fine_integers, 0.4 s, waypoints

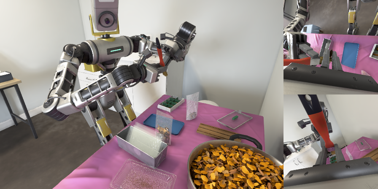R 449 -33 329, 6 100 -7, 97 -8 -25, 25. L 418 9 306, -25 -60 -76, -10 80 -60, 9. Base. Camera 845 -591 520, -62 66 -42, 74 67 -4
44947,-3310,32861,-14159,-10311,-10362,2483,41788,933,30632,169,-27207,9271,910,0,0,0

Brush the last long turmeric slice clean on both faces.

44871,-3183,32733,-14151,-10315,-10349,1511,41793,947,30632,169,-27207,9273,860,8,2,-2
